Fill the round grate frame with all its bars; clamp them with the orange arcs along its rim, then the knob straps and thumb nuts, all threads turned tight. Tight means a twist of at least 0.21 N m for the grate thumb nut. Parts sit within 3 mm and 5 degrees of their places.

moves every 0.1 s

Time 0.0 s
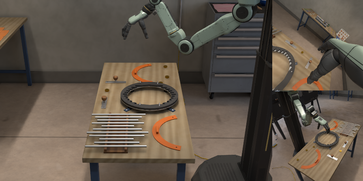C527 R498699827500600500400500496115t519487648i527625649m505626650r484626645e578707807

hold
R500498500
R500492500e500492500
R500484500e500483500
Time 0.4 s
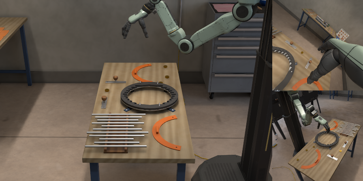C527 R498698827500600500400500496115t519487648i527625649m505626650r484626645e578705807

R500477500e500478500
R501473500e498476501
R500476500e498477501
R500479500e499479500
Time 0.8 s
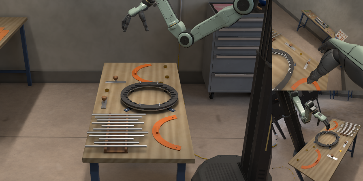C527 R498686827500600500400500496115t519487648i527625649m505626650r484626645e577695807

R500481500e500480500
R500480500e500480500
R500481500e501481500
R501480500e500480500
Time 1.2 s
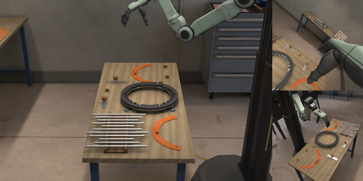C527 R498677827500600500400500496115t519487648i527625649m505626650r484626645e577686807

R500482500e501482499
R500488500e503486498
hold
hold
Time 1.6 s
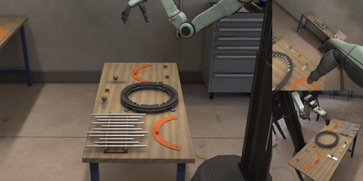C527 R499673827500600500400500496115t519487648i527625649m505626650r484626645e578680807

hold
hold
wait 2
Ri501500500r500496501
Ri502500500m501500500r500473498
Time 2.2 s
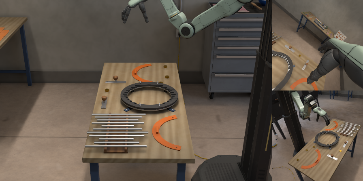C527 R499673827500600500400500496115t519487648i528625649m505626650r484625646e578681807

Ri503500500m502500500r501433476
Rm503500500r502431446
Rr503458440
Rr502489461
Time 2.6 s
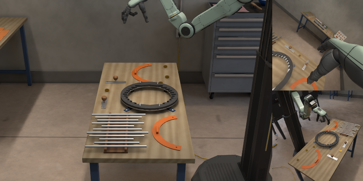C527 R498673827500600500400500496115t519487647i530625649m508626650r486549595e578681807

Rr501501487
Rr500500496
Rr500500498 B499500502
B492500509
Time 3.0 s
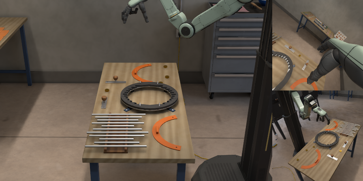C527 R498673827500600500400500496115t519487647i530625649m508626650r487548580e578681807

B480500522
R503498498 B468499536
B458498547
R505496497 B452498553
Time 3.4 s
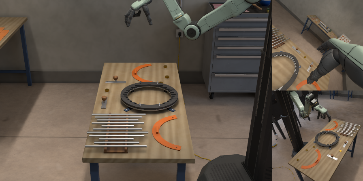C527 R504673814501600500401500488115t519487647i530625649m508626650r487549580e587681798

B450497555
R499501501 B451497555
B454498550
B462498541
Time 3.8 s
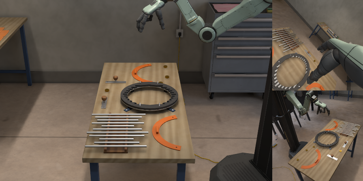C527 R523673785500600500405500470115t519487647i530625649m508626650r487549580e605681787

B472499532
R498500500 B483499517
R496502502 B495500506
B506500504
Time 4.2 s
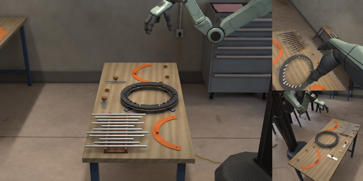C527 R532672777500600500407500464115t519487647i530625649m508626650r487549580e613681784

B515500510
B522500517
B529500524
R500500496 B535501529
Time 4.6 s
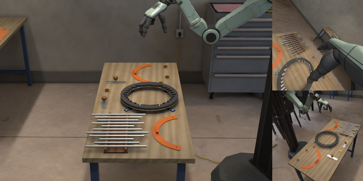C527 R523673767500600500408500460115t519487647i530625649m508626650r487549580e604681777

B542501533
B548501535
B553502539
B556502543
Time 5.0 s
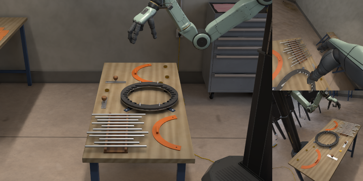C527 R509673742500600500412500452115t519487647i530625649m508626650r487549580e586681757

B559502544
B561503546
B562503547
B562503545
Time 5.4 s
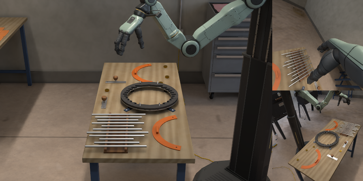C527 R490673698500600500421500439115t519487647i530625649m508626650r487549580e566681728

B561503544
B559503543
B556502540
B552502537
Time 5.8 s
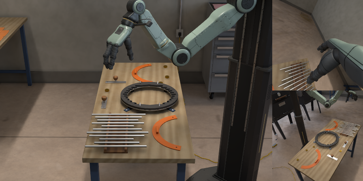C527 R479673659500600500430500429115t519487647i530625649m508626650r487549580e551681699

B547502534
B541502530
B534501524
B528501519
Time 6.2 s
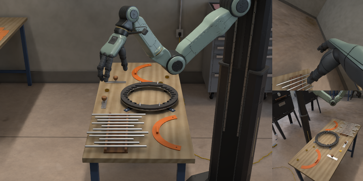C527 R475673629500600500437500422115t519487647i530625649m508626650r487549580e542681676

B520501515
R500499503 B513501509
hold
hold
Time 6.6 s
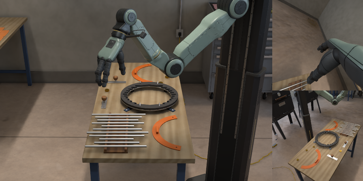C527 R473673620500600500439500421115t519487647i530625649m508626650r487549580e539681669

hold
R501499501
hold
hold
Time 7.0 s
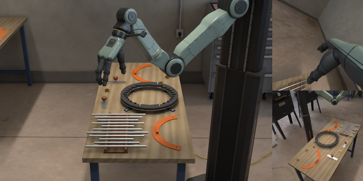C527 R474673621500600500439500421115t519487647i530625649m508626650r487549580e539681669

hold
hold
hold
R500505506500503500500t500503501i500494501m500497500
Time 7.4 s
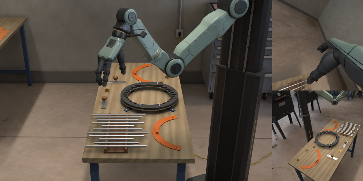C527 R474673621500600500439500421115t519487647i530625649m508626650r487549580e540681669

R500511512500507500500t500507501i500491501m500493500
R500518520500511500500t500509501i500489500m500490500
R500523526500515500500t500510500i500490500m500489500
R501526529500517500500t500510500i500490500m500489500
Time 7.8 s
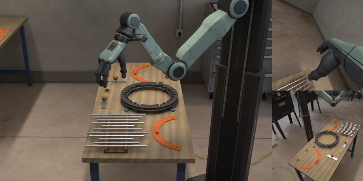C527 R473680629500600500427500432097t520497649i530612650m508615650r487549580e545688674

R500526529500518500500t500511500i500490500m500490500
R500525528500519500500t500511500i500489500m500490500
R500525527501519500500t500511500i500489500m500489500
R500524526501518500500t500511500i500489500m500489500
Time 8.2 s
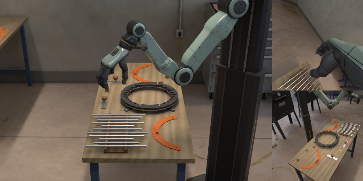C527 R474691642500600499411500455070t520511649i530598650m508602650r487549580e554697679

R500523526501518500500t500510500i500490500m500489500
R500522526501519500500t500510500i500490500m500489500
R500522525500519500500t500509500i500489500m500489500
R499522523500518500500t500509500i500489500m500489500
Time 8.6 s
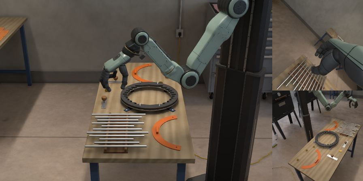C527 R474701653500600499402500482044t520523649i530585650m508587650r487549580e562703683

R500522523501518500500t500510500i500489500m500490500
R500521523501518500500t500510500i500494500m500490500
R500520523501518500500t500510500i500496500m500495500
R500520523501519500500t500504500m500496500
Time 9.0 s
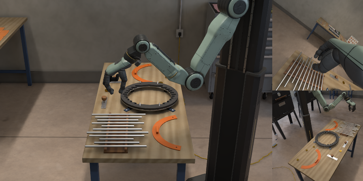C527 R474711663500600500400500510021t520535649i530575650m508575650r487549580e568707686

R500520522500519500500t500504500
R500521522500518500500t500503499i500497499m500496499r500500499
R499520522501518500500t500502500i500499500m500499500r500499500
R500520523501518500500r500500501
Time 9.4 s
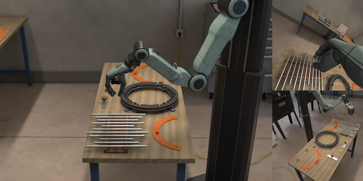C527 R474720673500600499407501537014t520539648i530572650m508572650r487548579e572709687

R500521523501519500500r500500501
R500520523500519500500
R500520522500518500500
R500521523501518500500
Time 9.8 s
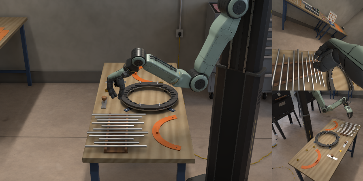C527 R474729683500600499422501562015t520539649i530573650m508573650r487548580e574710689

R500521524501519500500
R500521524501519500500
R500522524500518500500
R500522525500518500500
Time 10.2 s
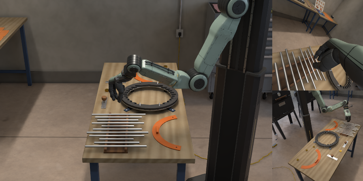C527 R474738694500600499442501582015t520539649i530573650m508573650r487548580e573710691

R500523526501518500500
R499523526501518500500
R499524527500519500500
R499525527500519501500
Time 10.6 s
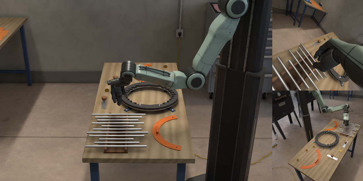C527 R474749706500600499468501595015t520539649i530573650m508573650r487548580e570709693

R500527529501518500500
R500528529501517500500
R500528528500516500500
R500524521500512500500
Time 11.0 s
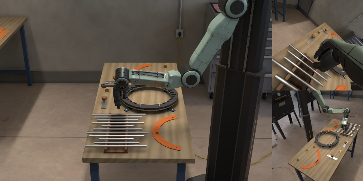C527 R474762719500600499494501600015t520539649i530573650m508573650r487548580e565707696

R500518513501508500500
R500509506
R501503501
R500500500500500501500
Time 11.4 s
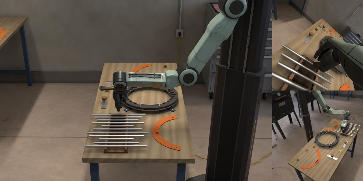C527 R474767722500600500501500600015t520539649i530573650m508573650r487548580e563705697

hold
hold
hold
R500506499
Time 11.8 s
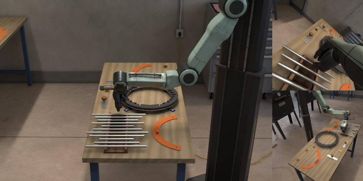C527 R473767722500600500501500600015t520539649i530573650m508573650r487548580e563706697

R500512499
R499518500
R499521500
R499519500
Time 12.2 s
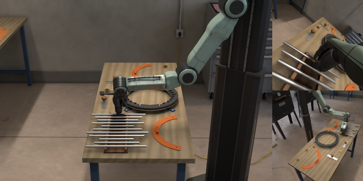C527 R473775722500600500501500600015t520539649i530573650m508573650r487548580e562705697

R499512500
R500506500
hold
R501501499t499497500
hold
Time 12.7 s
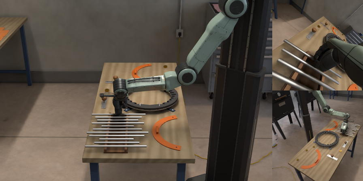C527 R473777722500600500501500600012t520541648i530573650m508573650r487548580e562705697

Rt499496501
Rt499495501
hold
Rt499495501
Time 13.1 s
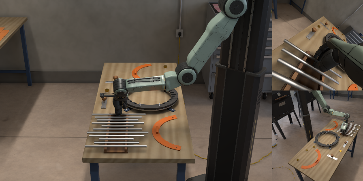C527 R473777722500600500501500600013t520541648i530573650m508573650r487548580e562705697

Rt499498501i500497500m500498500
Rt499502501i500494500m500495500
Rt499503501i500494500m500495500
Rt499500500i500498499m500499499
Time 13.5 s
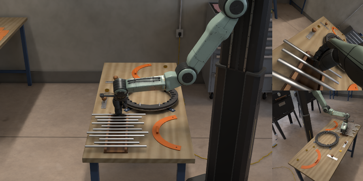C527 R473777722500600500501500600009t520542649i531569651m508570651r487548580e562705697

Rt501509497i499495498m500496498r500500498
Rt502518493i498490496m499492496r500500496
Rt503525490i498487495m499488494
Rr500500496
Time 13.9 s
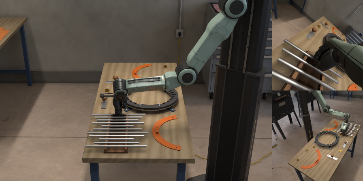C527 R473778722500600500501500600006t520544648i531569650m508570650r487548577e562705697

Ri497486495r500500497
Rm499488495r500500497
R500498500r500500497
R500492500
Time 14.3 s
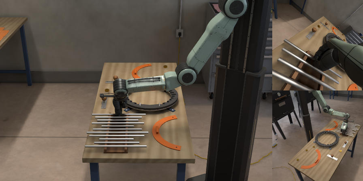C527 R473777722500600500501500600006t520544648i530569650m508569650r487548572e562705697

R501482501r500501497
R505470506
R510462512r500501497
R519465521
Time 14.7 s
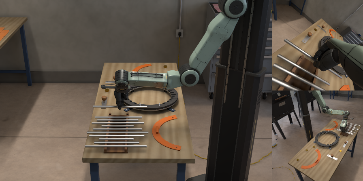C527 R476764726499600500501500600006t520544648i530569650m508569650r487550569e566707698

R527473530r500501498
R532484535
R533491538r500502499
R534496538
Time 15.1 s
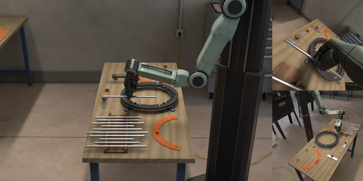C527 R490758741499600499501501600006t520544648i530569650m508569650r487551567e578712702

R534499538
R534500538
R534500538
R534503538
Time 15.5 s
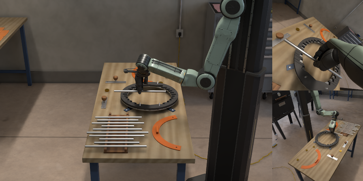C527 R504758756500600499501501600006t520544648i530569650m508569650r487552567e590716705

R534507537
R531513533
R525519527
R515521517
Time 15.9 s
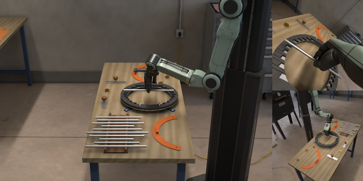C527 R518765771500600499501501600006t520544648i530569650m508569650r487552567e599717706

R507518507
R501509501
R500502500
hold
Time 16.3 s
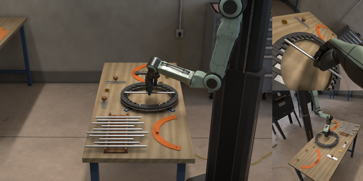C527 R519768772500600500501500600006t520544648i530569650m508569650r487552567e601718705

hold
hold
R498505499
R497510498
R498510498
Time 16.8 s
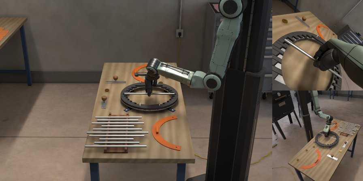C527 R518771772500600500501500600006t520544648i530569650m508569650r487552567e600718705

R500508500500500501500
R500508500
R501508500
R500504500
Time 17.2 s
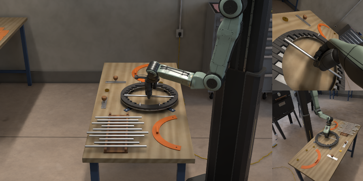C527 R518774772499600500501500600006t520544648i530569650m508569650r487552567e601718705

hold
hold
R500499500
hold
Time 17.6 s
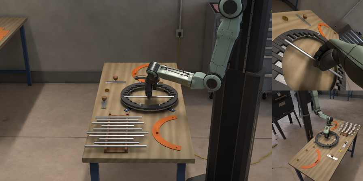C527 R518775772499600500501500600006t520544648i530569650m508569650r487552567e601718705

hold
R500500500t501512496i499493497m500494497
Rt499500500i500499500m500499500
Rt500499500i500501500m500501500
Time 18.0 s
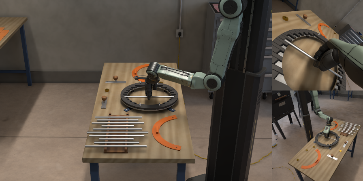C527 R518775772499600500501500600008t519543648i530569650m508569650r487552567e601718705

hold
Rt500500499i500501500m500501500
Ri500501500m500501500
Rt500498500i500503500m500503500
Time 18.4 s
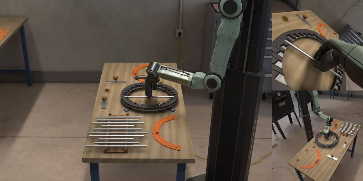C527 R518775772499600500501500600011t519541648i530571651m508571650r487552567e601718705

hold
hold
Rr500499503
R500495500r500499506
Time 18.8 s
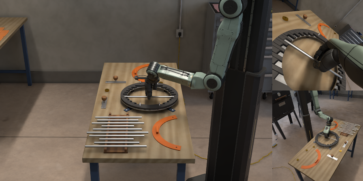C527 R518775772499600500501500600015t519539648i530574651m508574650r487551569e601718705

R500487499r500499506
R497477495r500499507
R492468489r500499506
R484467480i501500499r500498505
